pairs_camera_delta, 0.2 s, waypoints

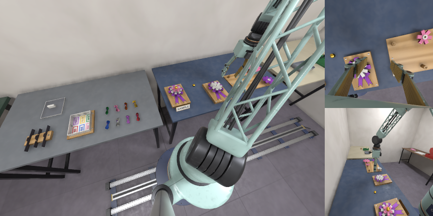R 542 -271 867, -2 55 83, 100 6 -2, 94. Base. Camera 689, 0 -54 -84

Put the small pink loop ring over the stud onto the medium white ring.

position x=+52 y=-25 z=+18 rotation rx=+0.5 ry=+0.1 rz=-1.3 grip=-3
